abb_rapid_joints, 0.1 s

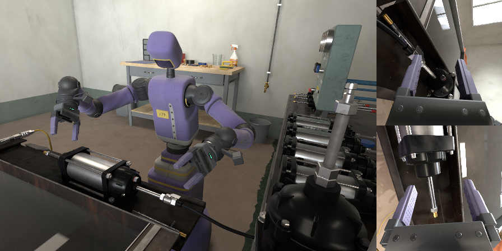R joints 79 32 -32 87 63 -88 118, 536 -129 123, 53 40 -74, 82 -3 57, 68. L joints 44 59 -14 94 74 -36 57, 542 296 107, 92 -29 -27, 12 -44 89, 49. Torso joints 169. Camera 967 496 408, -85 -39 -35, -43 90 4
T_ROB_R: MoveAbsJ [78.6,32.2,-31.7,86.9,62.9,-88.2,118.1], vmax, fine, tool0;
T_ROB_R: g_MoveTo 68.0;
T_ROB_L: MoveAbsJ [43.5,59.2,-14.4,93.5,74.1,-36.1,57.1], vmax, fine, tool0;
T_ROB_L: g_MoveTo 49.0;
Set_torso [168.6];

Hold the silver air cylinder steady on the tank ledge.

T_ROB_R: MoveAbsJ [79.7,31.9,-30.2,88.3,62.6,-90.0,118.7], vmax, fine, tool0;
T_ROB_L: MoveAbsJ [43.4,59.7,-12.3,95.3,73.6,-37.2,58.3], vmax, fine, tool0;
Set_torso [145.5];
